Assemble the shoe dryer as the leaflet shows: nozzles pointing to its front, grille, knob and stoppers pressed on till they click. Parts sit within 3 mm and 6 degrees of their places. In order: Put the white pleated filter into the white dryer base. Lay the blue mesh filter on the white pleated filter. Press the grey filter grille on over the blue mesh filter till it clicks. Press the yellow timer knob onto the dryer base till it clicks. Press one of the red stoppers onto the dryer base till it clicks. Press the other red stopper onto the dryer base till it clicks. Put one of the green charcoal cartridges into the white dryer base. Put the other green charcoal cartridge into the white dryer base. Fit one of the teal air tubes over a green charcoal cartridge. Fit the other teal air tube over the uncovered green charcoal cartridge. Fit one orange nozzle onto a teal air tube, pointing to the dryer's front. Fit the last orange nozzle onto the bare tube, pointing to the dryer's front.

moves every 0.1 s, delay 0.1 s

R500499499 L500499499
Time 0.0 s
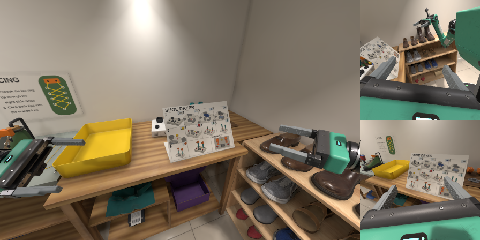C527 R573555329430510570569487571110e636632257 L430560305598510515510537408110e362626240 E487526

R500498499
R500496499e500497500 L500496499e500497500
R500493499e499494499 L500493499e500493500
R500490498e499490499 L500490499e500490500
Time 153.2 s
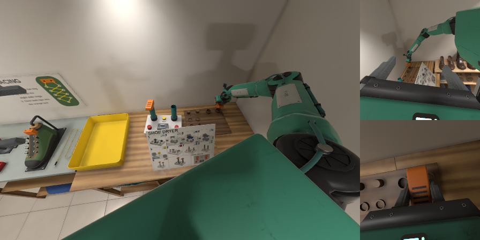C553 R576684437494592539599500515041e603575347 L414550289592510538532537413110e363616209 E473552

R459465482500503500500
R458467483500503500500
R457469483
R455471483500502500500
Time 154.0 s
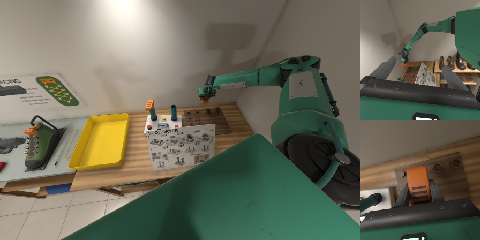C553 R539657421498592540600499508041e605561348 L414550289592510538532537413110e363616209 E473552

R452480481500502500500
R451482481500503500500
R451485481
R454490482500502500500e467498514
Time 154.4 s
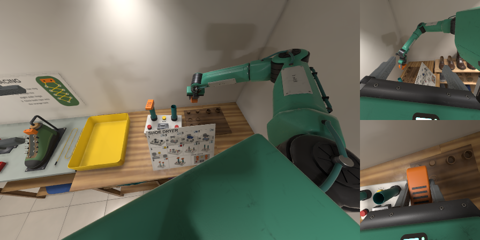C553 R516648412499591541600499504041e593557355 L414550289592510538532537413110e363616209 E473552

R460495484e468498513
R471498489
R483500493
R493500496
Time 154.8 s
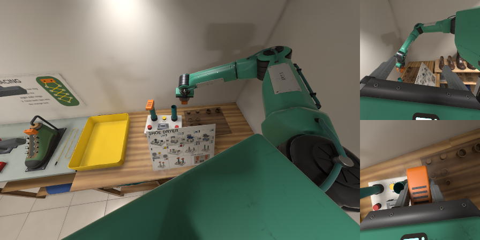C553 R503648407500591541600499502041e585557358 L414550289592510538532537413110e364616209 E473552

hold
hold
hold
hold
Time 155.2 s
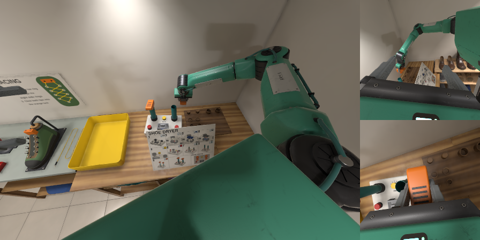C553 R502648407500591541600499502041e583557358 L414550289592510538532537413110e363616209 E473552

hold
R501500499
R502500499
hold
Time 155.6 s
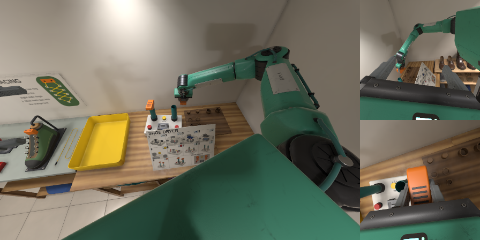C553 R502648407500591541600499502041e583558358 L414550289592510538532537413110e364616209 E473552

hold
hold
R491499499
R481500498
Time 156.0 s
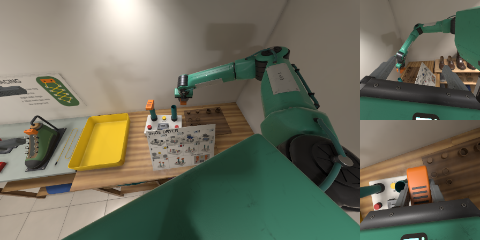C553 R501648407500591541600499502041e582558359 L414550289592510538532537413110e363616209 E473552

R472501496500501500500
R469502496
R473505496
R480507497e474505505
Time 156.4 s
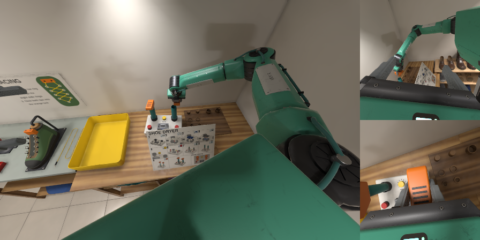C553 R490649406500591541600499502041e574559361 L414550289592510538532537413110e364616209 E473552

R489509498
R495511499
R499514499
R501515499
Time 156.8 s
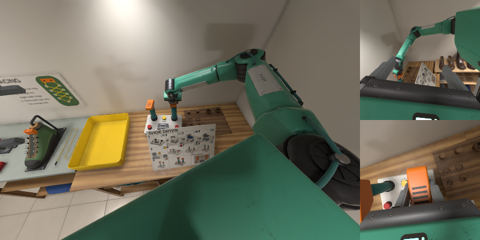C553 R485655405500591541600499502041e566562362 L414550289592510538532537413110e363616209 E473552

R502514498
R501511499
R501506499
hold
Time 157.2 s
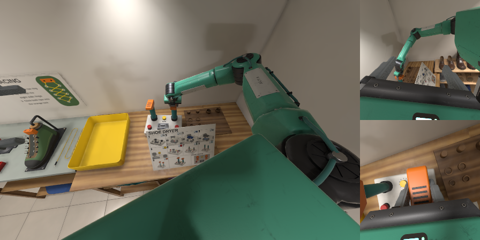C553 R485660405500591541600499502041e565565362 L414550289592510538532537413110e364616209 E473552

hold
hold
R501502499500500500514
hold
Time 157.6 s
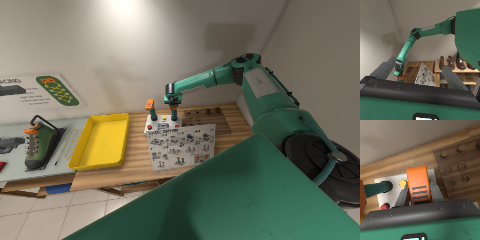C553 R485660405500591541600499502055e565565362 L414550289592510538532537413110e363616209 E473552

hold
hold
hold
hold
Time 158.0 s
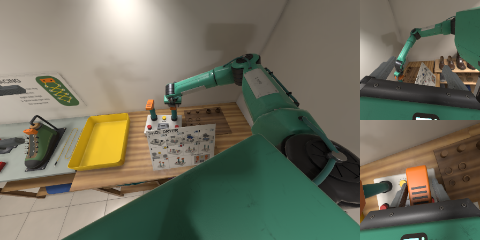C553 R485660405500591541600499502055e565565362 L414550289592510538532537413110e364616209 E473552

hold
hold
R501491496
R501481492
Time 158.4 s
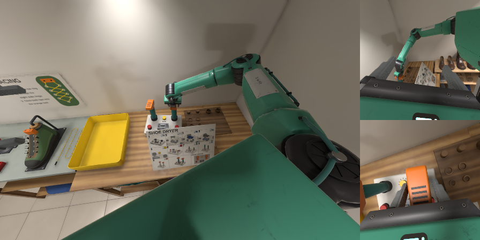C553 R486659404500591541600499502055e566564361 L414550289592510538532537413110e364616209 E473552

R500473488
R501469484e505482500
R504465479
R509464474
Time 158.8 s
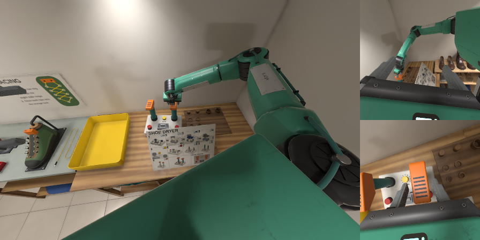C553 R486648399500591541600499502055e569560361 L414550289592510538532537413110e364617209 E473552

R515470466
R520477461
R520484461e520489494
R518489466
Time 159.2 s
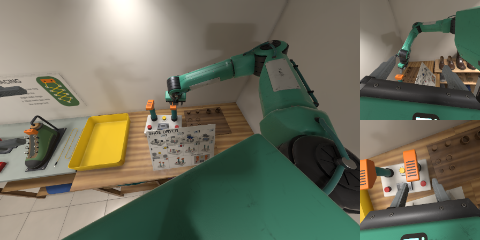C553 R494636383500591541600500502055e581552359 L414550289592510538532537413110e363616209 E473552

R513493475
R508496485
R504499493
hold
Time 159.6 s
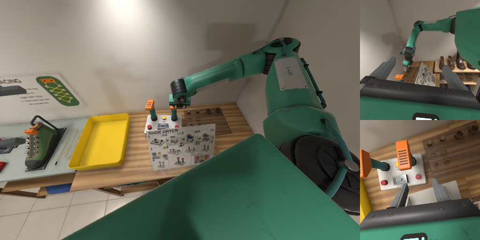C553 R498634376500591541600500502055e585551358 L414550289592510538532537413110e363616209 E473552

hold
hold
hold
hold
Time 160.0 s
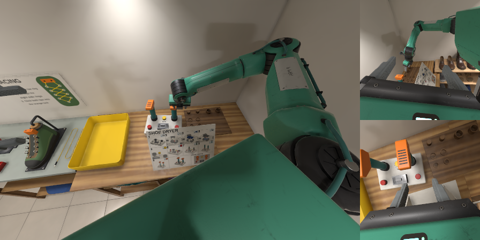C553 R498634376500591541600499502055e585551358 L414550289592510538532537413110e364616209 E473552

hold
hold
hold
hold
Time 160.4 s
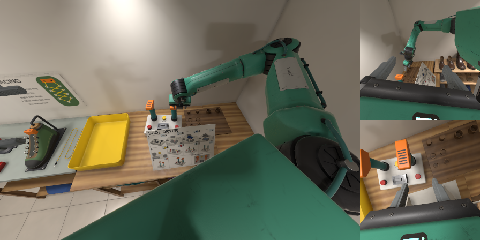C553 R498634376500591541600499502055e585551358 L414550289592510538532537413110e364616209 E473552

hold
hold
hold
hold
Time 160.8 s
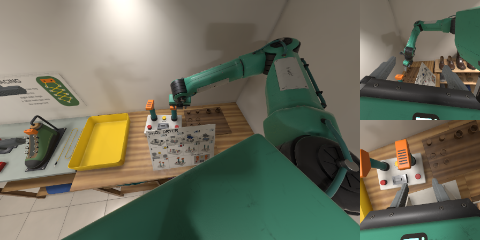C553 R498634376500591541600499502055e585551358 L414550289592510538532537413110e363616209 E473552

hold
hold
hold
hold
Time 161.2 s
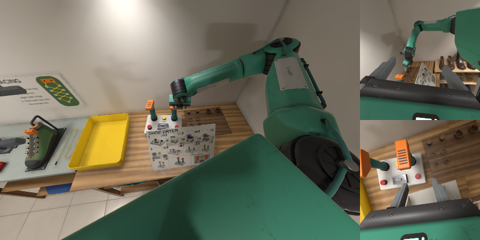C553 R498634376500591541600499502055e585551358 L414550289592510538532537413110e363616209 E473552

done
